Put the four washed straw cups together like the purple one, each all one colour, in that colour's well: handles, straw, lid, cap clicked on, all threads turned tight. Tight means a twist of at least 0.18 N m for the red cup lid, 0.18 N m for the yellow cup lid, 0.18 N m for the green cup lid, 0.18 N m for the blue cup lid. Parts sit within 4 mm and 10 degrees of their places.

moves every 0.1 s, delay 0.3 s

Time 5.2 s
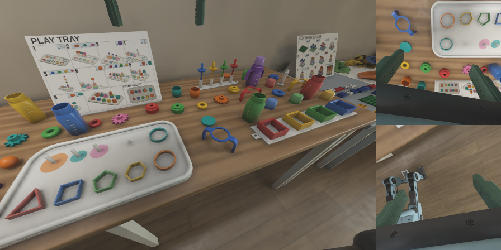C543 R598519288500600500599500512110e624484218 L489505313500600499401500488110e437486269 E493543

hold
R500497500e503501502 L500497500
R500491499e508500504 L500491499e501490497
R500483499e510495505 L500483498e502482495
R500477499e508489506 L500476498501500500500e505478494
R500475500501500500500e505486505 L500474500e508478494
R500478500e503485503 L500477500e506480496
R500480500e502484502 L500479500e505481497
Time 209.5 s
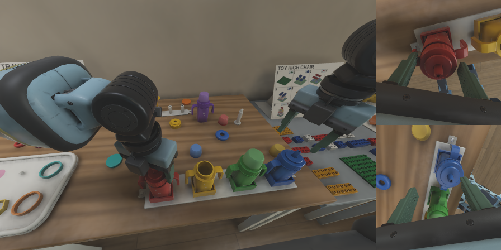C543 R571563311499600500561501421072e632526269 L480580289501600499599499489067e403528284 E493543

R474501559500458499500 L500500500500444500500e500489497
R475504557500456500500 L500500500499446500500
R476510554500456500500e457502530 L500500500499447500500e501489497
R477517553501457499500e456506527 L500500500500447500500
R479527550501457499500e456512525 L500500500500446500500
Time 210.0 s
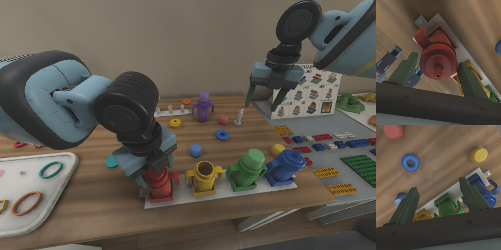C543 R557561343499600499598500482068e610523291 L480580289501600499558501581067e403523282 E493543

R481539545500457500500e458519522 L500500500500444500500
R486547535500462500500e468522515 L500500500500443501500
R491552523501468499500 L501500500499443501500
R495546513501475500500 L501499500499443500500e502487496
R499536506501483500500 L500500500500443500500
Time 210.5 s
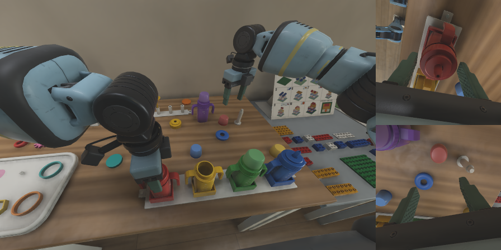C543 R546577367499600498582501557068e588530304 L480580289500600499459501591067e404516280 E493543

R501521503501491500500 L500500500500443500500e503484494
R501510500 L500501499500443500500
R500501500 L500499500500443501500
L499500500500443500500e504486494
L499500500500442500500
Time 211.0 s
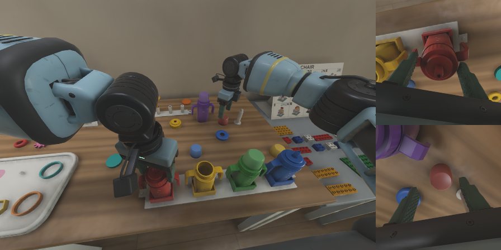C543 R545594371500600500563501577068e585538306 L480580289501600499400501506067e405508278 E493543

L500500499500443500500e506483492
L500501500500452500500
L500501500500464500475
L500501500499479500500
L500501500500492500500
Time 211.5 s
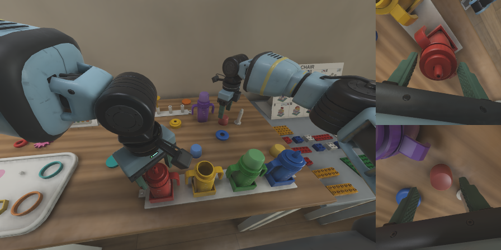C543 R545594371500600500563500577068e585538306 L480580289501600499443500418067e408500274 E493543

L500500500
hold
hold
R502508502 L500500500500524500500e498505503
R504516503500500499500 L500500500500547500500
R503522503 L500501501500555500500e494515507
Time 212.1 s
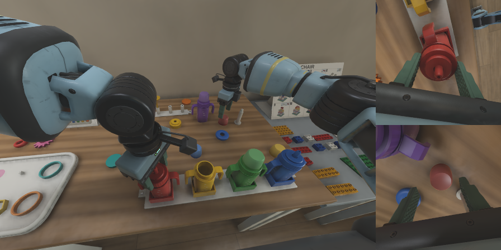C543 R545593371500600500564500577068e585538306 L480580289501600499460499408057e409499274 E493543

R501524501 L500501501500555499500
R500520500 L500500501500556499500
R499514500 L501501501500556499500e496515506
R499508500 L501501501500555499500
R500505500500500500475 L501501500501556499500
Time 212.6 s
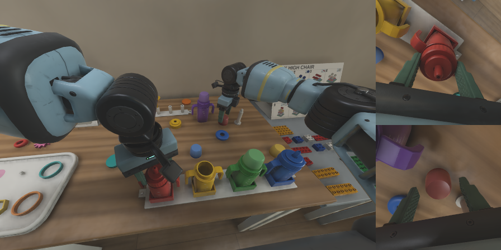C543 R546603372501600500564500577068e584543306 L480581289500600499404500472057e406508278 E493543

L501501500501556499500e495513504
R500501500 L501500500500556499500
L501500500500556499500e498513504
L501500500500556499500
L501501500499556499500e497511503
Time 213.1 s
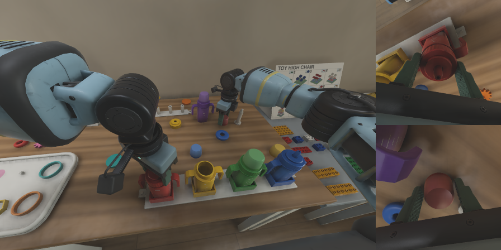C543 R546607372500600500564500577047e584544306 L480581289500600499429500570057e404515280 E493543

L501501500499556499500
L501500499500556499500
L501501499500555499500e499512503
L500501499500555499500
L500500500500557500500e498509502
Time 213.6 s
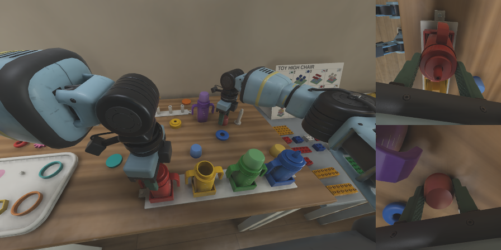C543 R546607372500600500564500577046e584544306 L480581289500600499527501596057e403522282 E493543

L500500500500556500500
L500500500500555500500
L500501500500556500500e499509502
L500501500500555500500
L500500500500545500500
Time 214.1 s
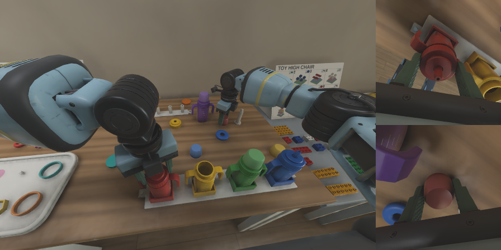C543 R546607372500600500564500577046e584545306 L480581289500600499597500525057e403528284 E493543

L500500500500534499500
L500500500500522499500e500502500
L500500500500514500500
L500500500500511500500
L500500500500510500500
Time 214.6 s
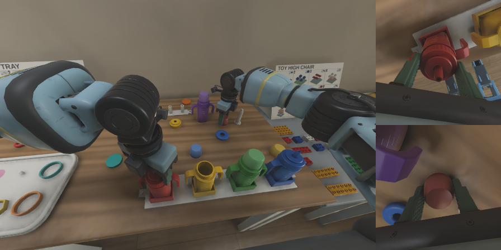C543 R546607372500600500564500577046e584545306 L480581289500600499583499445057e403531284 E493543

L500500500500510500500
L500500500500510500500
L500500500500510500500
L500500500500510500500
L500500500500511500500
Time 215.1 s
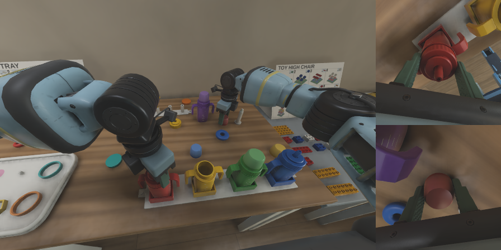C543 R546606372500600500564500577046e584544306 L480581289500600499570499429057e403532284 E493543

L500500500500511499500e499499499
L500500500500510499500
L500500500500510500500
R500500500 L500500500500500500500
hold
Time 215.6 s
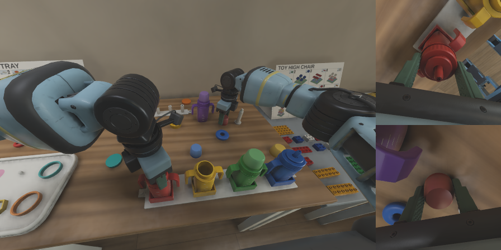C543 R546607372500600500564500577046e584544306 L480582289500600499555499416057e403532284 E493543

hold
hold
hold
L500500500500499500500
L500500500500494500500
L500500500500489500515
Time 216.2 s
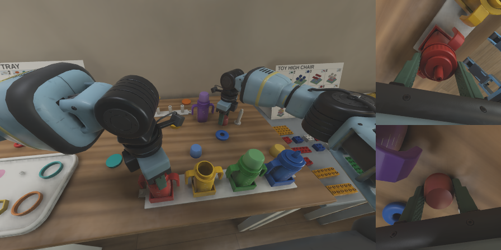C543 R546607372500600500564500577046e584545306 L480582289500600499554499416057e403533284 E493543

L500500500500491500500
hold
hold
R500497500 L500498500
R500484500500501500500 L500485500
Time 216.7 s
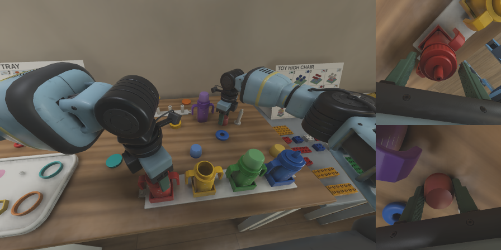C543 R546607372500600500564500577046e584545306 L480582289500600499563499422072e403532284 E493543

R499467499500502500500 L499471501
R497452495500503500500e501489501 L494461506500496500500e497477494
R494444490500505500500e503471497 L488459515500491500500e494476491
R488443484500507500500e504462495 L477470528500482500500e487485489
R482444477500508500500e503467494 L468485539501473500500e484494489
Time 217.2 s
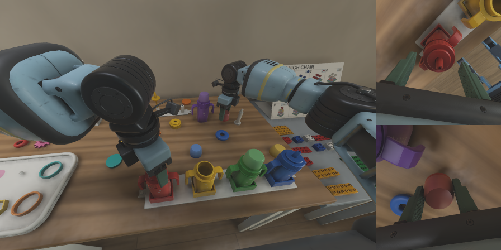C543 R545593371500600500566500576046e585540306 L478571291501600499565499424072e402526283 E493543

R475455469500508500500 L464496544501468501500e483500490
R470461463500509501500 L464498545500466501500e487501492
R467471457499510501500 L466501543500467500500e491503495
R464478454499510500500 L470501539501471500500e494503497
R461485452500509500500 L476502530501479500500e498500499
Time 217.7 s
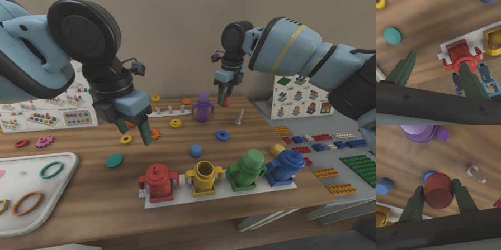C543 R534566357500600501576499565046e587524303 L462562311500600499593500465072e395523278 E493543

R461492450500509501500 L483505521500486501500
R461496450500510501500 L492503511
R461500451499509501500e482491501 L498501503501498500500
R460501450499509501500e477487500
R460502450500509500500
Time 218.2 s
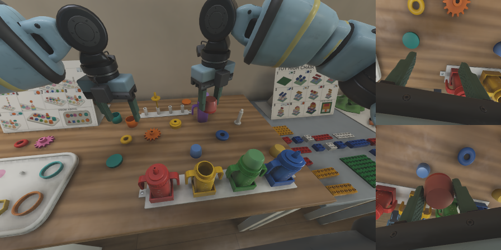C543 R514559331500600501587499550046e583518302 L451563325500600499600500499072e393524277 E493543

R460503451500508500500
R461504452500508501500
R464506454500507501500
R468508458500505501500e468492496
R476510469500504501500
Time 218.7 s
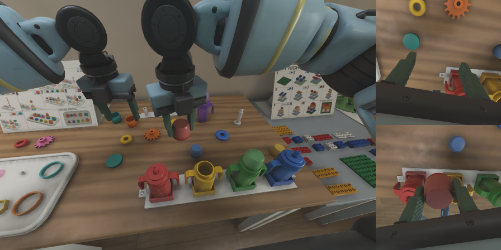C543 R492560304501600501594499535046e567512302 L451563325500600500600500500072e393524277 E493543

R484511481499503501500
R492508491
hold
hold
L500500500
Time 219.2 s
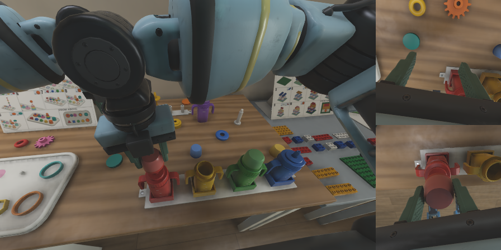C543 R480564289500600500596500529046e555510301 L451563325500600500600500500072e393524277 E493543

R500502500e499505500 Le501505501
R500513500
R500523500501500499490
R500521501
R500516500500500500500
R500510500
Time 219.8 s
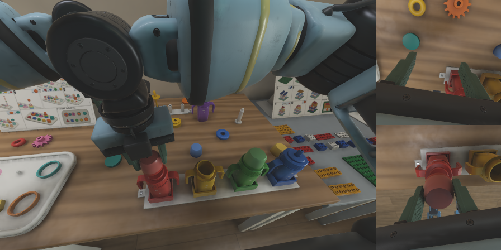C543 R480566288500600500596500529046e555511301 L451561325500600500600500500072e393522276 E493543

R501507500
R500506501
R500507501
R500509500
R500512499
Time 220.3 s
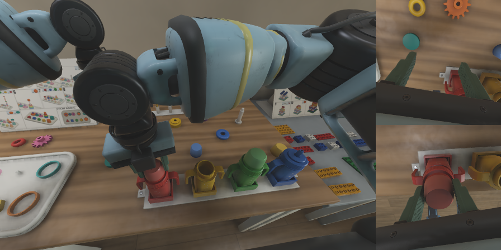C543 R480573288500600500596500529046e555514302 L451561325500600500600500500072e393523276 E493543

R501515499
R501516499
R501516499
R501515499
R501508499
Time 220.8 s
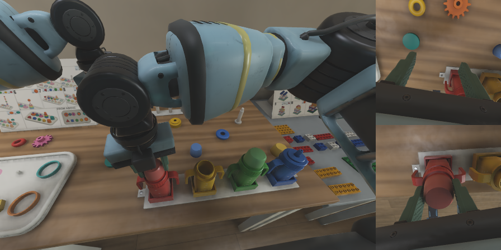C543 R480573289499600501596500529046e555515303 L451561325500600500600500500072e393523277 E493543

R501502499
R501500499
hold
hold
hold
R500500500500500500516
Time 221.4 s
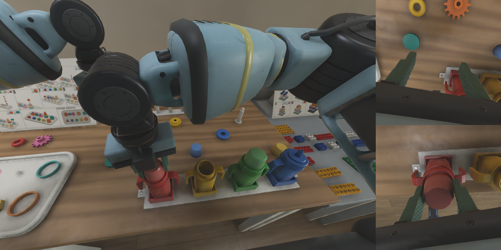C543 R480573288500600500596500529046e555515302 L451561325500600500600500500072e393523276 E493543

hold
hold
hold
R500498500 L498500502500500500466
R500487500 L485501508500496500500
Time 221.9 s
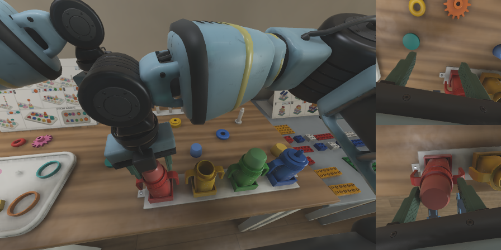C543 R480573288500600500596500529062e555515302 L451561325500600500600500500072e393523276 E493543

R499476502 L470502516500490500500
R497471511500502499500e499486494 L456502523500484500500
R494473523500503499500e497489495 L447503528500479500500
R492483536500505500500e495497498 L442503530500475500500
R491494545500508500500e492503500 L442504531500474500500
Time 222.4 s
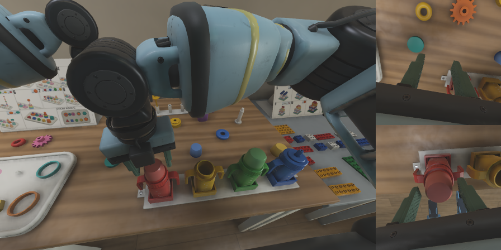C543 R480566289500600500596500528062e555511301 L442561330500600500600500510038e390524274 E493543

R490500548500509500500e488507501 L443505531500475500500
R490502546500508500506e485508501 L446505529500477500500
R493506535500505500500e488508501 L458506522500484501500
R496508522501503500500 L472507515500491501500
R498505510 L487504508501496501500
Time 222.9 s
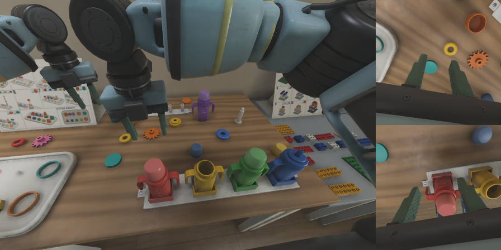C543 R475560311500600500599500516062e549512301 L410563346501600499585500553038e390526275 E493543

hold
hold
hold
hold
hold
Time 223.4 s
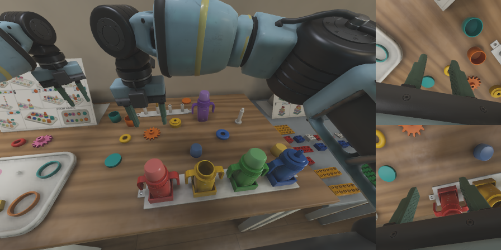C543 R473562320501600500599499512068e547514301 L400566351500600500577500564038e392527277 E493543

B500501497
B500505487
B501511472
B501517458
B502522446
B502526438
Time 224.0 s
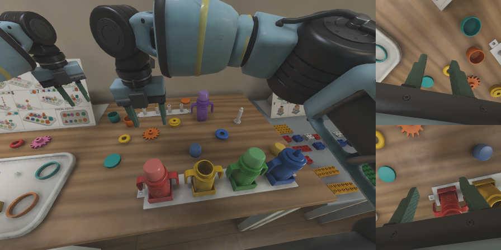C543 R473562320500600500599500512068e547514300 L400565351500600500577500564038e392527278 E493543

B503528432
B503529428
B503529428
B503528432
B502524440
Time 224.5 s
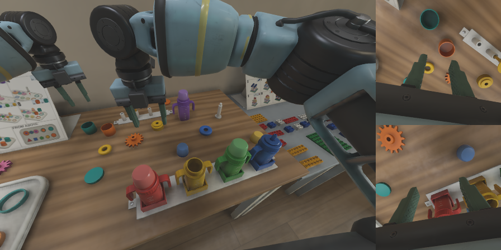C543 R474562320500600500599500512068e548514300 L400566351500600500577500563038e393527280 E493543

B502520449
B501516460
B501511474
B500505488
hold
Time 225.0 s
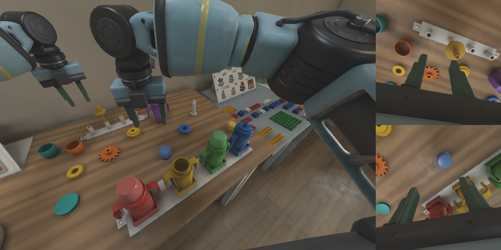C543 R474562320500600500599500512068e548514300 L400566351500600500577500563038e392526278 E493543

hold
R501500500
hold
hold
hold
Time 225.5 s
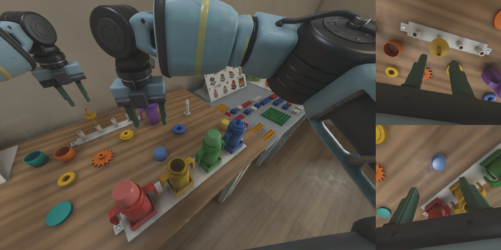C543 R473562320500600500599500512068e547514301 L400566351499600500577500563038e392526277 E493543

hold
R500517500
R500535501
R501551502
R501556502e504527508
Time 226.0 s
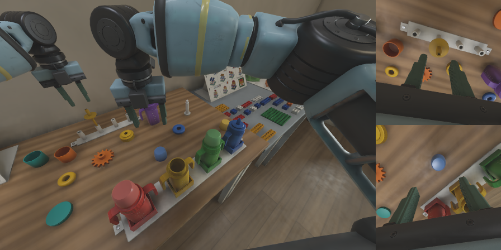C543 R474565320500600500599500512068e547516302 L400566351500600500577500563038e392527277 E493543

R500548501500500501500e501522506
R500532500e501516504
R500516500e501508502
Re500503501
hold
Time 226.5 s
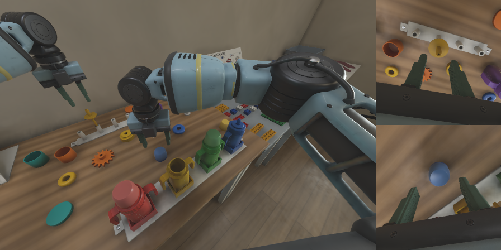C543 R474590320500600500599500512068e548529305 L400566351500600500577500563038e392527277 E493543

hold
R502510500 L501514500
R502521501 L501528501
R501523501 L500527501
R500519501 L500517500
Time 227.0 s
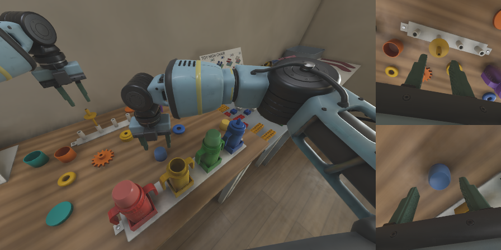C543 R474593320500600500599500511068e549530306 L400568351500600500577500563038e391528277 E493543

R500515499e500504500 L500513500
R500512500 L500512500
R500508500 L500509500
R500505500 L500505500
R500502500
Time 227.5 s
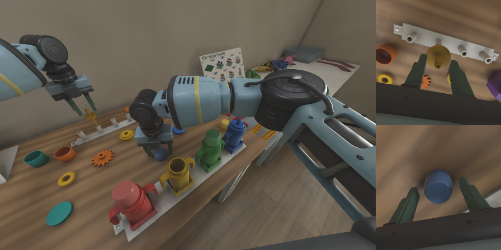C543 R474603320500600500599500511068e548535306 L400579352500600500577500563038e389533276 E493543

L500500500
hold
R500500500500499500475 L500500500500500500471
hold
L500500500
hold
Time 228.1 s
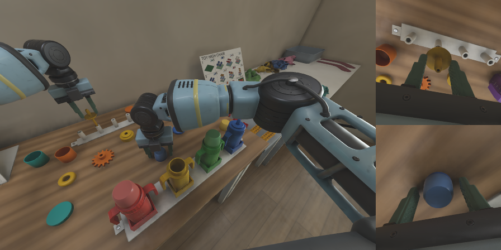C543 R474605320500600500599500512067e548536306 L400580352500600500577500563038e389534276 E493543

hold
hold
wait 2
R500488500 L500485500
R500475500 L500467499
R502464500 L503451498
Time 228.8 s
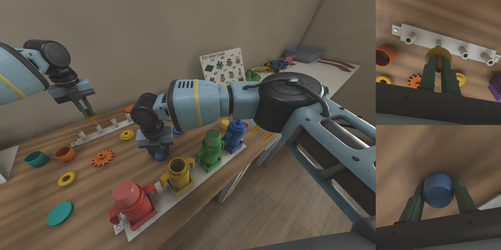C543 R474605320500600500599500512046e548536306 L400580352500600500577500564011e389534276 E493543

R503458500 L508445495e512471501
R505455501499501500500e506476496 L520449487
R508456502e507474495 L533459478500501500500
R512457503 L543470473e495481489
R517458504 L549479470e496482489
